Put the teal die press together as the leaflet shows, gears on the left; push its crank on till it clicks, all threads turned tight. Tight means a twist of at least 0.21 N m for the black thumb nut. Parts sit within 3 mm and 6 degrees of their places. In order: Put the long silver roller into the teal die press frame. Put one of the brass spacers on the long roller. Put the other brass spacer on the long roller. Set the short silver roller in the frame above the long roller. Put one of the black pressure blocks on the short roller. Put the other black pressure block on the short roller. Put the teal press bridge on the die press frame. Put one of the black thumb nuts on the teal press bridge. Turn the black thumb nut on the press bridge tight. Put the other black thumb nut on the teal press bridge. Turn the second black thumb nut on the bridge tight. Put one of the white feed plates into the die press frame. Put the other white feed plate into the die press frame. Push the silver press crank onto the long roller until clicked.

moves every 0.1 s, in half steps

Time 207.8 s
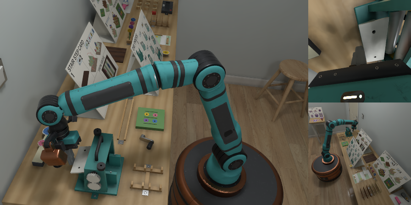C542 R443732420525595480596472490000

R516494498
R516494500
R514492501
R516492500
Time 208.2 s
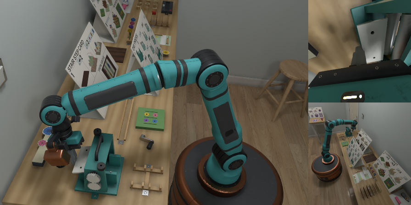C542 R445732420525595480596472490000

R516492498
R514494499
R510496499
R506496499
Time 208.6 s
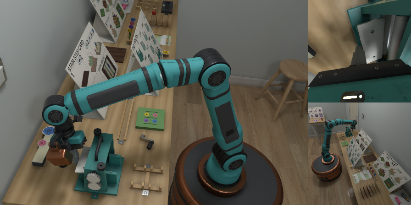C542 R447731420525595480596472490000

R500496500
R494496501
hold
R496498502
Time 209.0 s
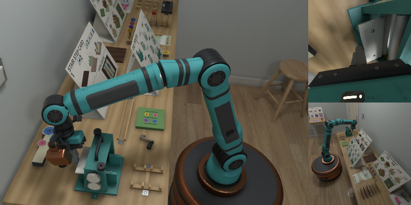C542 R447731420525595480596472490000

hold
hold
hold
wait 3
R490472501
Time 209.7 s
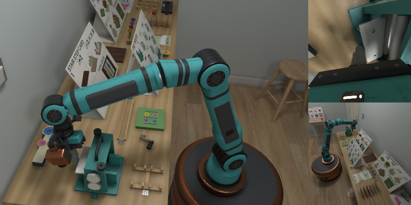C542 R447731420525595480596472490000

R478448504500500502500
R471422515501506508500
R477412528501510514500
R491414545502518522500
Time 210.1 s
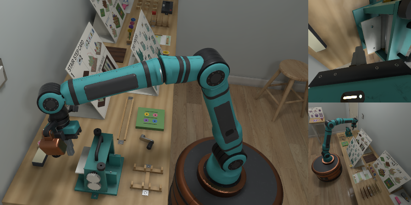C542 R442718423520596480596477487000

R503424558502524530510
R514434569503530536506
R518438574505530538500
R520440575507532537506
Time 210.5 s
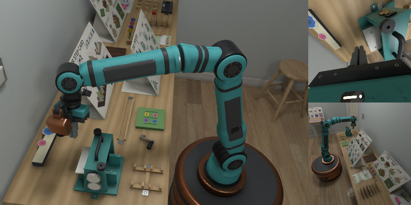C542 R444707434498598480595496470002

R525442578509532537509
R532444584508534535500
R544448590506536532504
R556456595504538529500
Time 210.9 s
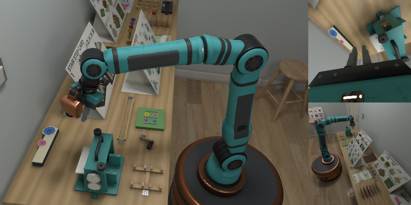C542 R449698448475596487586516452015

R566466601503540528506
R577476605498542524500
R585486607496542522506
R593494608494540518500
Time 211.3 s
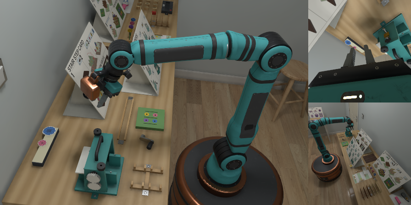C542 R462695466460591493569526433027

R596500605492538515506
R598504603492538514500
R596506603493538515506
R598506603494538515500
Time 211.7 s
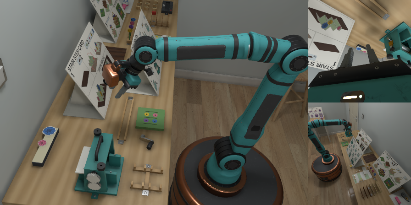C542 R478696484451587499550527418039

R597504604495538516505
R596504606496538516500
R595504607497540516506
R593506610496540516500
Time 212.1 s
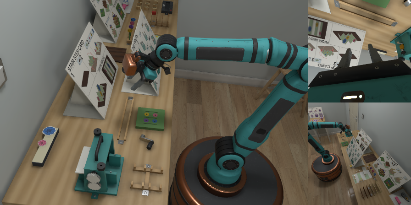C542 R494697502443582508528528408050

R590506613495540513505
R584506618497540512500
R580504622498542512505
R573504627497542510500
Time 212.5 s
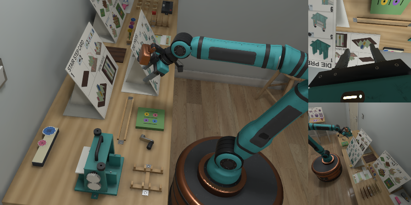C542 R508698521440578519503526403060

R571504629495544508504
R563506634494544506500
R558506637494544506503
R552506641495544505500
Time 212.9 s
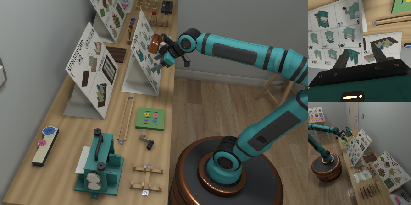C542 R518699544443576530478521405067

R547506640493544503500
R541504642492544502500
R537504644490542503503
R533504646491542504500
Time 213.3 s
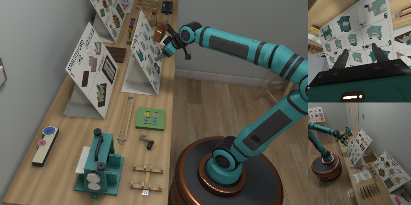C542 R525700567449577539455515412070

R531506645489542505500
R531504645489544506500
R529506645489544505500
R529506644491544504500
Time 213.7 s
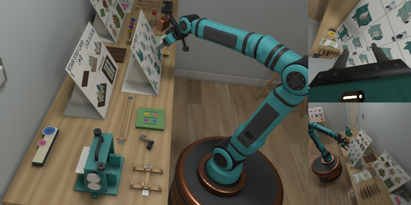C542 R530701591457578545434507425070

R527508643488544502500
R526508642487544501500
R524508641484544499500
R521510637480542496500
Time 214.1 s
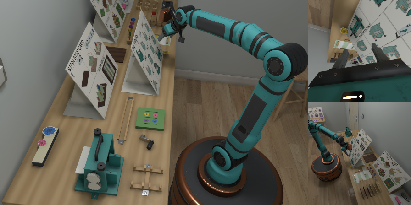C542 R534702615469582548417501444070

R519512630478542493500
R513514620474540493500
R511514612471538491500
R505514600468534489500
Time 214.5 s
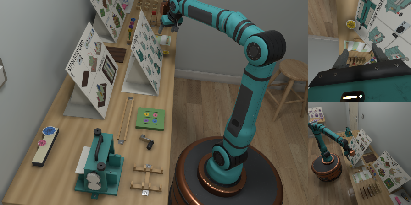C542 R536705635482590539407497464070

R503514592466532488500
R500514583465530490500
R499514577463530491500
R499512576463528493500
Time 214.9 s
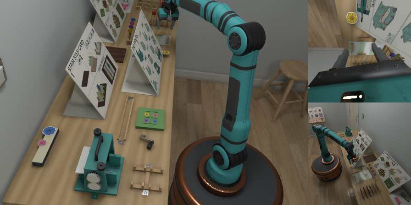C542 R536708650494597521402497482070

R497512575460528494500
R492514574460528496500
R485516573460528497500
R470522574462528497500
